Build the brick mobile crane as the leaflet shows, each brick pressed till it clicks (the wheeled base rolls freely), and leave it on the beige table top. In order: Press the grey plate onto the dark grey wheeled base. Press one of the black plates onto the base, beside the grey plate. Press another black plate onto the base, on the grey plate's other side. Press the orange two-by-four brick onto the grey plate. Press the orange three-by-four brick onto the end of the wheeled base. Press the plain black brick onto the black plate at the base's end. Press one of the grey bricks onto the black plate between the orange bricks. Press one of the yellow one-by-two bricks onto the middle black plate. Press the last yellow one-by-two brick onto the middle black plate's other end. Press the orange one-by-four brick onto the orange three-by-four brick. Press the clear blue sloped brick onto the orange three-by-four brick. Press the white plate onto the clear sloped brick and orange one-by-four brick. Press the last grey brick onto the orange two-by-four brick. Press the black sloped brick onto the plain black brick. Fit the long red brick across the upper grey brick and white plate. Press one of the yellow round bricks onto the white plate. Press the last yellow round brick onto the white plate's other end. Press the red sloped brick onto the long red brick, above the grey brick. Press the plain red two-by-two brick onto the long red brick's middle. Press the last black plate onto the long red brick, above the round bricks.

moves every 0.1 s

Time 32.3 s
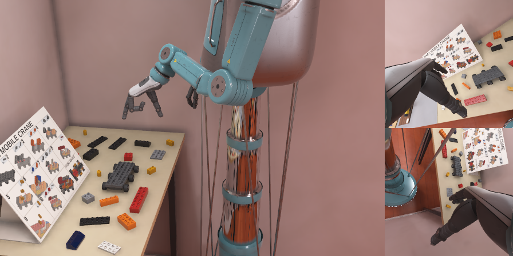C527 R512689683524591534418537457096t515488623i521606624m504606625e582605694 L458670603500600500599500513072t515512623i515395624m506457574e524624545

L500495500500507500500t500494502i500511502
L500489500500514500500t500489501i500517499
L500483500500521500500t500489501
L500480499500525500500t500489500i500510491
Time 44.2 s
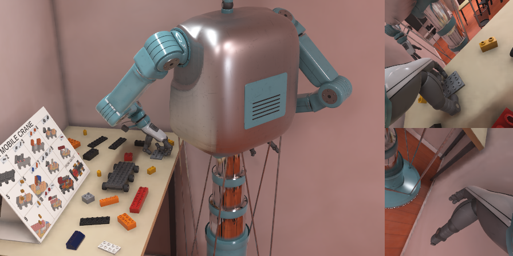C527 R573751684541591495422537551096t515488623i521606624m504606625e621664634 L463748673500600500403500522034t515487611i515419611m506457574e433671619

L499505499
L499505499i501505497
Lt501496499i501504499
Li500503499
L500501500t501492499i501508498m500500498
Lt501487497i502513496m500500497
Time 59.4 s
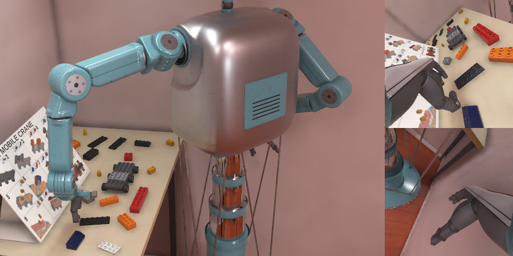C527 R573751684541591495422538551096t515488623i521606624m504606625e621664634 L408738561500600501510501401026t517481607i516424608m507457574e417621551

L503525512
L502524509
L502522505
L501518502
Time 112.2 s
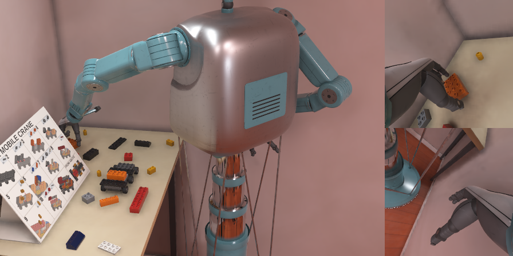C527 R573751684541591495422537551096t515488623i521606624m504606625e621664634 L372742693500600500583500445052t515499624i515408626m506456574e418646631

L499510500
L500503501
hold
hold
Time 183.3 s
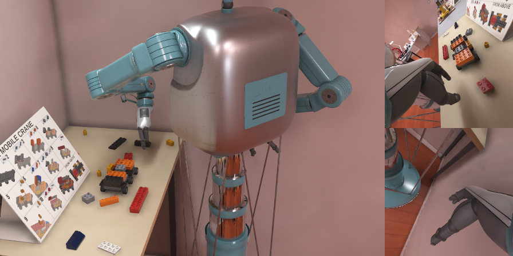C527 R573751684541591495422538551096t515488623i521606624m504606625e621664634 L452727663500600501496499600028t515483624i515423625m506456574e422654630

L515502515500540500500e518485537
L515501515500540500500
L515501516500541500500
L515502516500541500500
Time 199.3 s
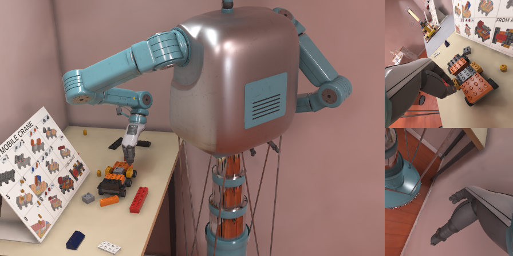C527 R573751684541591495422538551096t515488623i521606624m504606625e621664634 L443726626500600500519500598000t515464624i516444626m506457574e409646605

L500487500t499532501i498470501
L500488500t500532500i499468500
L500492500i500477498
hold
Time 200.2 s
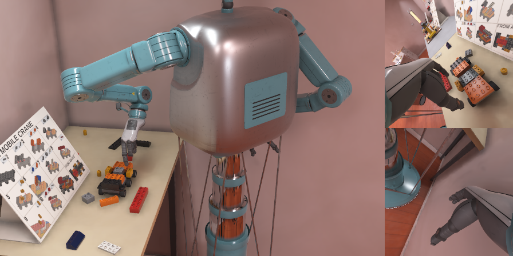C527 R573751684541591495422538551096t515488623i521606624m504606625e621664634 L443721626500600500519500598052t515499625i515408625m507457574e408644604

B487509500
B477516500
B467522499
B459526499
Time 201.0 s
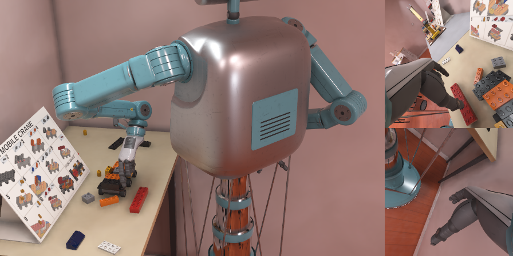C527 R575751650541591495422538551096t515488623i521606624m504606625e623664597 L445721593500600500520500598052t515499625i515408625m507457574e410644567

B447534499
B450533498
B454530499
B460526499
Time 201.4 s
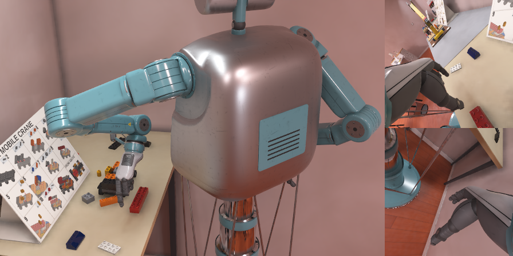C527 R577751622541591495423537551096t515488623i521606624m504606625e625664570 L446721566500600500520500598052t515499625i515408625m507457574e411644541

B468521499
B477515499
B487508500
hold
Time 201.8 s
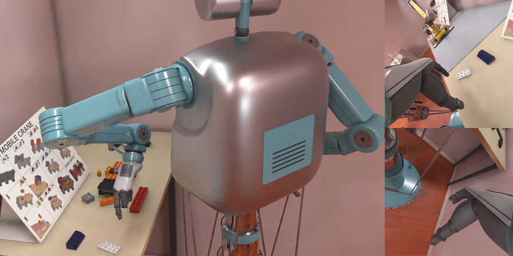C527 R578751607541591495423537551096t515488623i521606624m504606625e625664557 L447721550500600501520500598052t515499625i515408625m507457574e412644528

hold
hold
hold
hold
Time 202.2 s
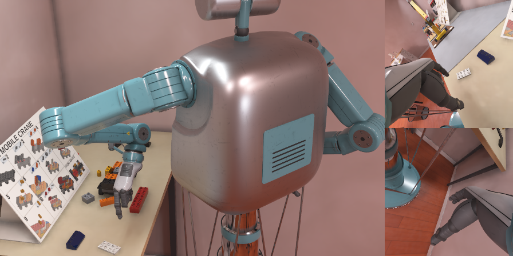C527 R578751607541591495423538551096t515488623i521606624m504606625e625664557 L447721551500600500520500598052t515499625i515408625m507457574e412644529

hold
hold
L497502511500507500500
L492505522500515500500
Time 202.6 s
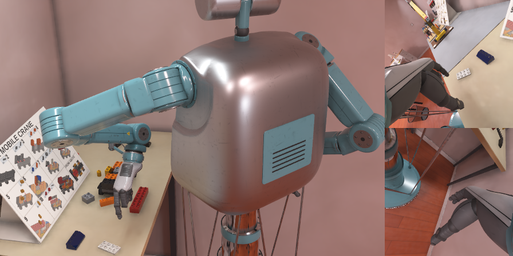C527 R578751607541591495423537551096t515488623i521606624m504606625e625664557 L447721551500600500521500598052t515499625i515408625m507457574e412644530

L488509536500523500500
L485511545500530500500
L483512552500535500500
L482512553500536500500
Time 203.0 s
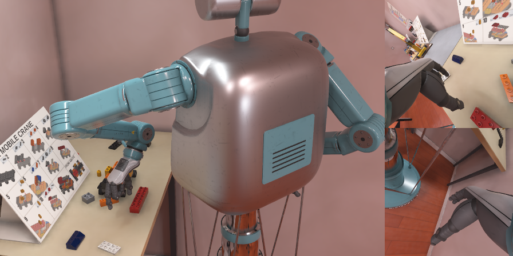C527 R578751607541591495423538551096t515488623i521606624m504606625e625664557 L440726569500600500560500580052t515499625i515408625m507457574e416644543

L484511547500535500500
L487510537501532500500
L491512526501524500500
L494514518501514500500
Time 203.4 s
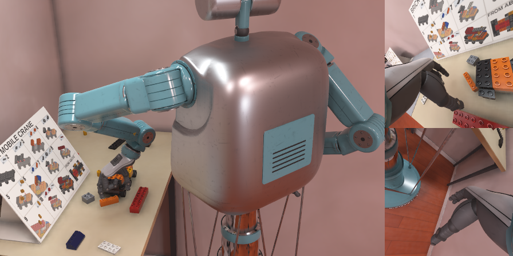C527 R578751607541591495423538551096t515488623i521606624m504606625e625664557 L434730584500600499587500550052t515499625i515408625m507457574e418643551

L497510510501506500500
hold
hold
hold
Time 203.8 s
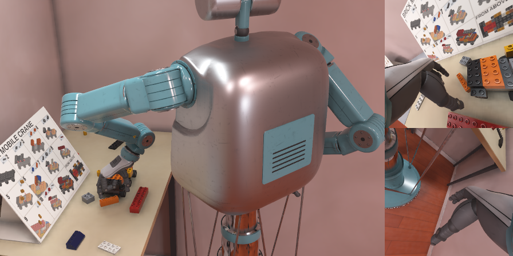C527 R578751607541591495423537551096t515488623i521606624m504606625e625664557 L433733587500600500591500542052t515499625i515408625m507457574e419644553

hold
hold
hold
L493507505
L487513510500501501500
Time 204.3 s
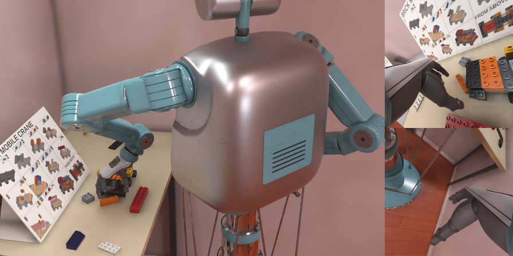C527 R578751607541591495423537551096t515488623i521606624m504606625e625664557 L432734588500600500591499542052t515499625i515408625m507457574e420644553

L486517511
L489518509
L494518504
L498515501
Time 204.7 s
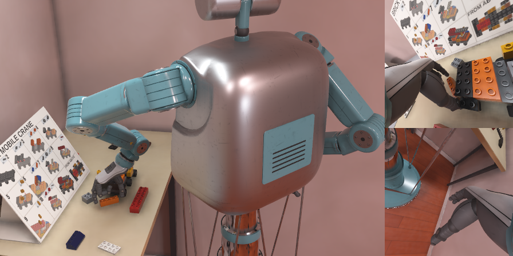C527 R578751607541591495423537551096t515488623i521606624m504606625e625664557 L427742591500600500591500542052t515499625i515408625m507457574e423647555

L500509500
L500504500
hold
hold
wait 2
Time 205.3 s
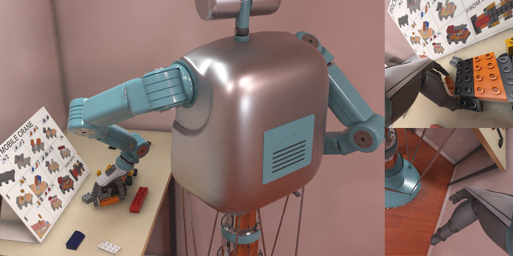C527 R578751607541591495423537551096t515488623i521606624m504606625e625664557 L427744591500600500591500542052t515499625i515408625m507457574e424649555

hold
Lt500496500i500506500
hold
Li500506500
Lt500496500i500506500
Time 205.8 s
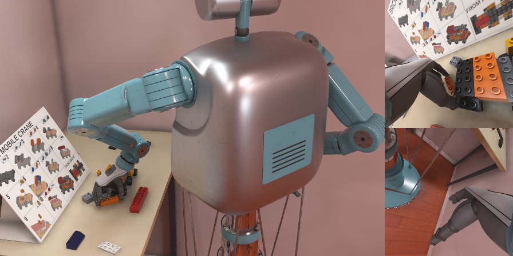C527 R578751607541591495423537551096t515488623i521606624m504606625e625664557 L427744591500600500591500542045t515495625i515414625m507457574e424649555

Li500506500
Lt500497500i500506500
Lt500501500i500501500
Lt501490500i501510500m500500499
Lt501479498i501520497m500500497
Lt502471496i502527495
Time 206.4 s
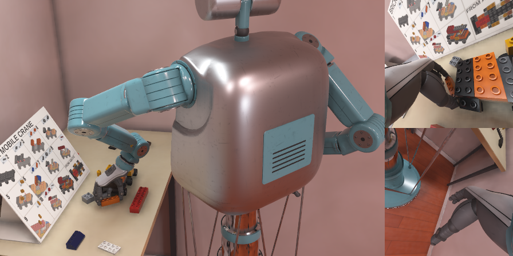C527 R578751607541591495423537551096t515488623i521606624m504606625e625664557 L427744591499600500591500542040t515493625i516419625m507457574e424649555

Lm500500497
Lt501470496i503529494m500500497
Lm500500497
Lm500500497
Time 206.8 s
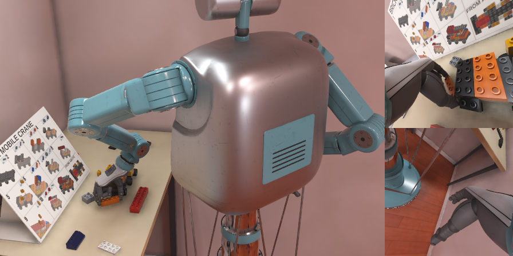C527 R578751607541591495423537551096t515488623i521606624m504606625e625664557 L427744591499600500591500542039t515492625i515420625m507457570e424649555

L500493500
L500481500500501500500m500500497
L500467503
L502455508499502500500
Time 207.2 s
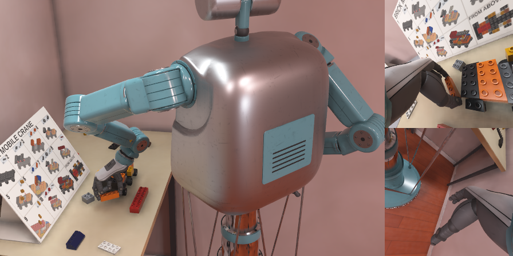C527 R578751607541591495423538551096t515488623i521606624m504606625e625664557 L427739591499600500591500541039t514492625i515420625m507457567e421644554

L505457522499508500500m500499497
L509472542500518500500
L513488556500525500500
L514496562499527500500
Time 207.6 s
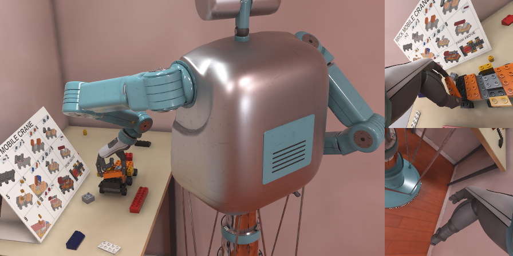C527 R578751607541591495423538551096t515488623i521606624m504606625e625664557 L429724607500600500598500520039t514492625i515420625m507456563e422637561

L513500560500527500500
L512501557501527500500
L510504546501522500500
L507509533501512500500
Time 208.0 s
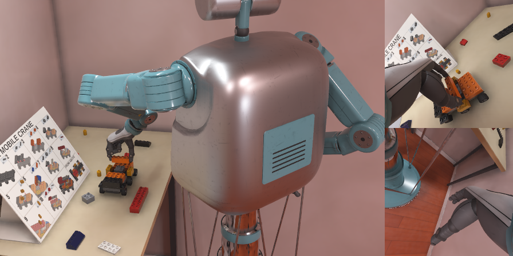C527 R578751607541591495423538551096t515488623i521606624m504606625e625664557 L433724630499600500599501484039t514492625i515420625m507456563e430636572

L504511519
L502507508
hold
hold
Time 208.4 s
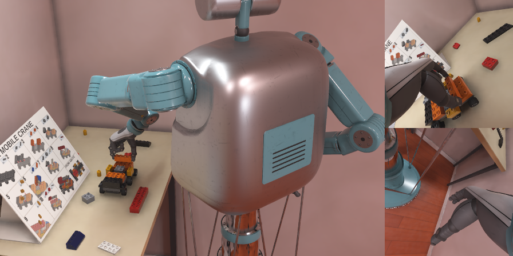C527 R578751607541591495423537551096t515488623i521606624m504606625e625664557 L434727635499600500598501481039t514492625i515420625m507456563e434639574

hold
hold
hold
hold
L497501496
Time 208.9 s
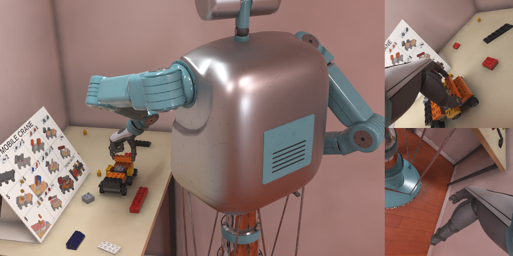C527 R578751607541591495423537551096t515488623i521606624m504606625e625664557 L434727635500600501598501481039t514492625i515420625m507456563e434639574

L494501492
L495501493500500499500
hold
hold
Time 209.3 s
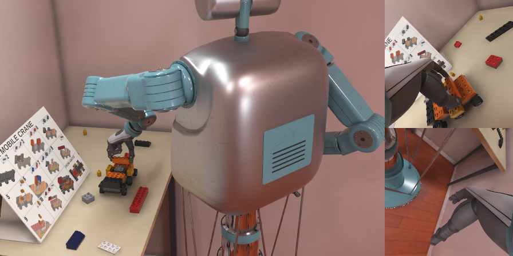C527 R578751607541591495423537551096t515488623i521606624m504606625e625664557 L433728632500600501598500481039t514492625i515420625m507456563e432639572

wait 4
L500501500
L500502499
L500504498501501500500
L500506499
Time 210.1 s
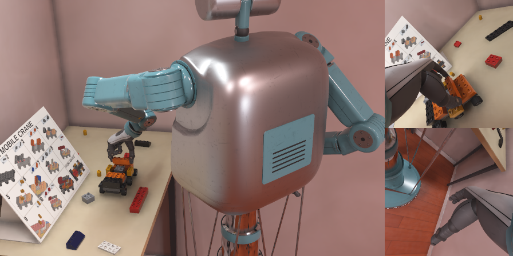C527 R578751607541591495423537551096t515488623i521606624m504606625e625664557 L433728632500600501598500480039t514492625i515420625m507456563e432639572

L500505499500500500500
L500503500
hold
L499501499
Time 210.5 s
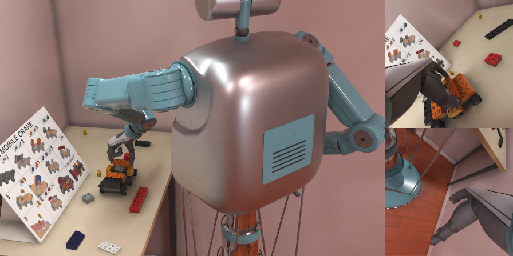C527 R578751607541591495423537551096t515488623i521606624m504606625e625664557 L433730632500600501598500480039t514492625i515420625m507456563e432640572

L499501499
hold
L500501500
L500502500
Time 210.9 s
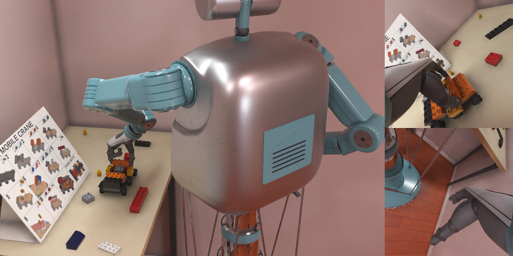C527 R578751607541591495423537551096t515488623i521606624m504606625e625664557 L433730632500600501598500480039t514492625i514420625m507456563e432640572

L501505500
L502508500
L501506499
L500503499
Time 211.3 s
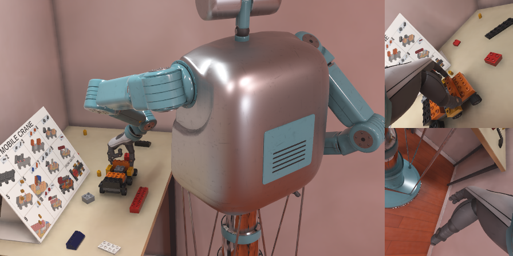C527 R578751607541591495423537551096t515488623i521606624m504606625e625664557 L433731632500600501598500480039t514492625i514420625m507456563e433641572

L500501499t501471495m500499499
hold
hold
hold
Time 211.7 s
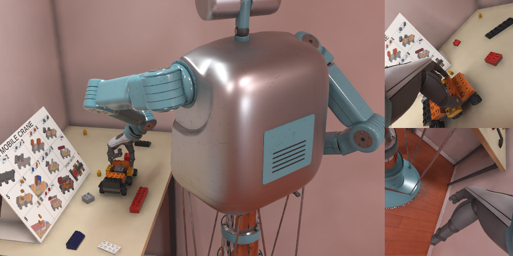C527 R578751607541591495423537551096t515488623i521606624m504606625e625664557 L433731632500600501598500480040t514492624i514420625m507455562e433641572

L501502500500500500500
hold
hold
L502501505
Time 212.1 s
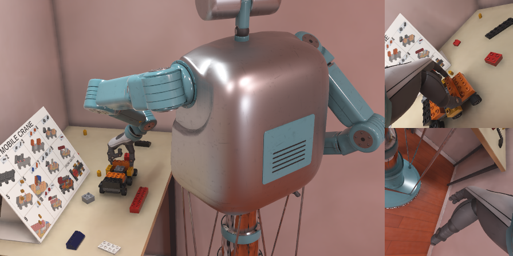C527 R578751607541591495423537551096t515488623i521606624m504606625e625664557 L433731632500600501598501480039t514492624i514420625m507455562e433641572

L503501510
L503501512
L503501509
L502501505
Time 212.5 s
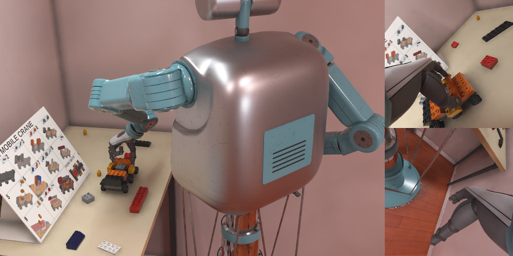C527 R578751607541591495423537551096t515488623i521606624m504606625e625664557 L434731636500600501598500481039t514492624i514420625m507455562e436642575

hold
hold
hold
L500501500t500485499i502515498
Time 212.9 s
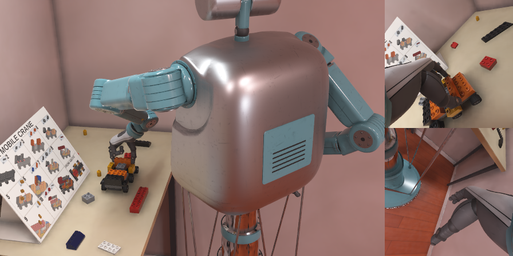C527 R578751607541591495423537551096t515488623i521606624m504606625e625664557 L434731636500600501598500480039t514492624i514420625m507455562e437642575

Lt500501500i500501500
L500500500i500499500
Lt500501500i500499500
L500498500t500502500i500499500
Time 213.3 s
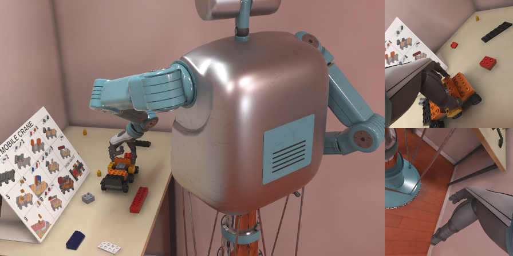C527 R578751607541591495423537551096t515488623i521606624m504606625e625664557 L434731637500600501598500480043t514494624i514417625m507455562e437642575

L500495500t500502500i500498500
L500490500t500506500i500491500m500501504
L500487500t501503500m500502507
L499485501i501495500m500501508
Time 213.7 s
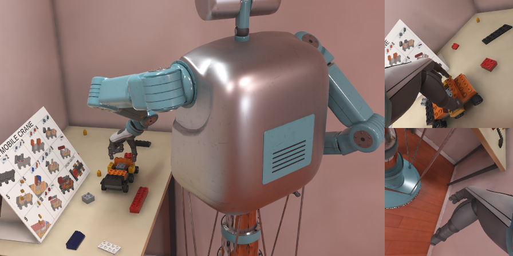C527 R578751607541591495423537551096t515488623i521606624m504606625e625664557 L434728636500600501598500480050t514498624i514410625m507456566e435639575

L500486501t501499500m500501507
L500492500m500500505
hold
Lm500500502
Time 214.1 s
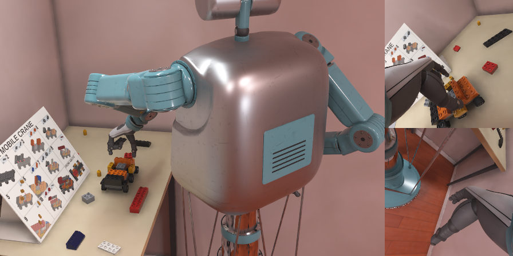C527 R578751607541591495423537551096t515488623i521606624m504606625e625664557 L434724637500600501598500480049t515497624i515409625m507457573e433637574

L500500500
hold
Lt500495500i500506500
hold
Lt500495500i500506500
Lt500495500i500506500
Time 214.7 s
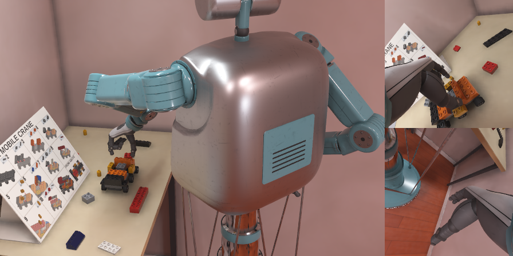C527 R578751607541591495423537551096t515488623i521606624m504606625e625664557 L434724637500600501598500480042t515493624i515415625m507457574e433637574

L500500499t500495500i500506500
Li500505500
L500500499t500496500i500505500
Lt500497500i500505500
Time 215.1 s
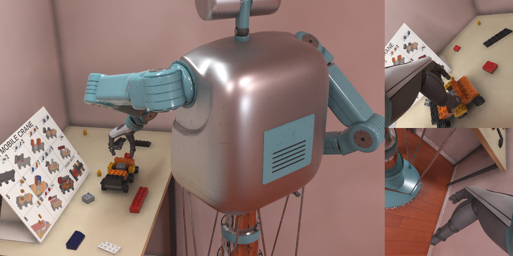C527 R578751607541591495423537551096t515488623i521606624m504606625e625664557 L434724636500600501598500480035t515488624i515421625m507457574e433637574

Lt500496500i500505500
Lt500496500i500505500
Lt500496500i500505500
Lt500496500i500505500
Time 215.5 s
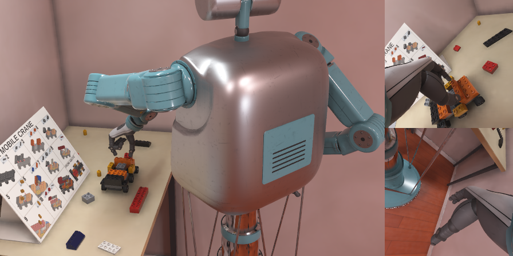C527 R578751607541591495423537551096t515488623i521606624m504606625e625664557 L434724636500600501598500480027t515484624i515427625m507457574e433637574

L501500499t500496500i500505500
Lt500496500i500505500
Lt500496500i500505500
Lt500496500i500505500
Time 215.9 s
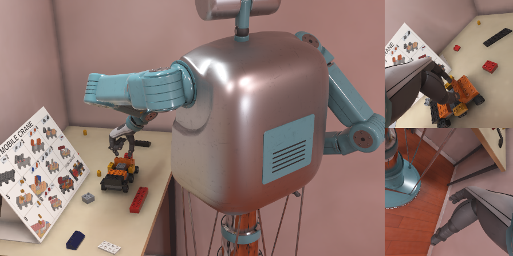C527 R578751607541591495423537551096t515488623i521606624m504606625e625664557 L434724636500600501598500480019t515479624i515433625m507457574e433637574

Lt500496500i500505500
Lt500495500i500505500
L500500499499500500500t500495500i500505500
Lt500495500i501505500
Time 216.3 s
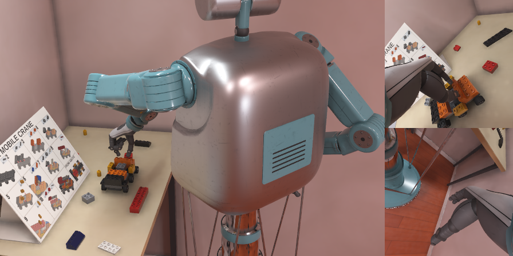C527 R578751607541591495423537551096t515488623i521606624m504606625e625664557 L434724636500600501598500480011t515474624i515439626m507457574e433637574

Lt500495500i501505500
Lt500495500
L500501500t500495500i500502500
L500504500t500495500
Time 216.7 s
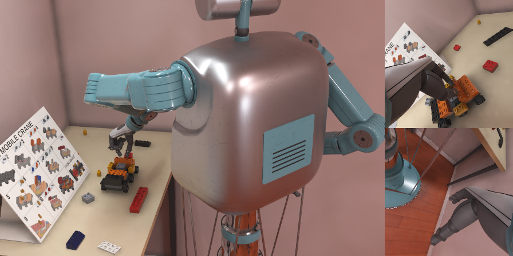C527 R578751607541591495423537551096t515488623i521606624m504606625e625664557 L434724636500600500598500480003t515468624i516444626m507457574e433637574

L501507500t500495500
L502509499t500495500
L502510499t500495498i501505498
L503513498t501491496i502511496m500500497
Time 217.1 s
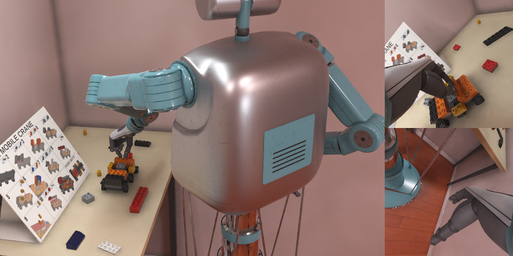C527 R578751607541591495423537551096t515488623i521606624m504606625e625664557 L434726636499600501598501481000t516464624i516444625m507457574e434638575

L503514498t500498500i500499500m499500500
L503513497499500499500t500496499i500501500
L498508498t500496500i500502500m500500499
L496502498t500496499i500504499m500500497
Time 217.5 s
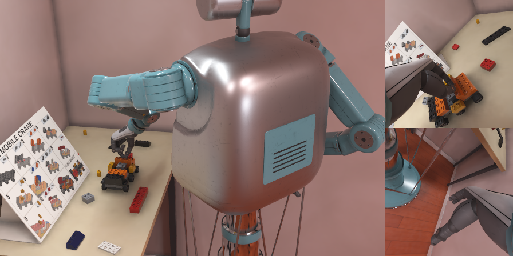C527 R578751607541591495423537551096t515488623i521606624m504606625e625664557 L435726636500600501598500480000t515460623i517448624m506457573e435639575

L496496499t501495499i501505498
L497489499t501493498i501505498m500500497
L502485495t500502501i499495501m500500502
L509485485
